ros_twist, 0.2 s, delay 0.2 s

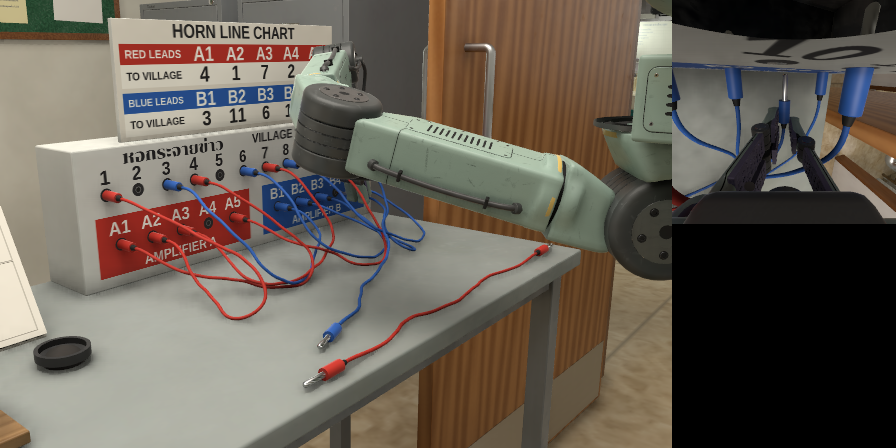R 781 -202 74, 6 -36 -93, 1 -93 36, 12. Base. Camera 31 766 324, 62 -74 -25, -77 -64 -1

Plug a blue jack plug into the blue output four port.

twist: {linear: {x: 0.023, y: -0.004, z: -0.004}, angular: {x: 0.02, y: -0.42, z: 0.16}}
gripper: {position: 0.000}
cmd_vel: {linear: {x: 0.000, y: 0.000}, angular: {z: 0.00}}
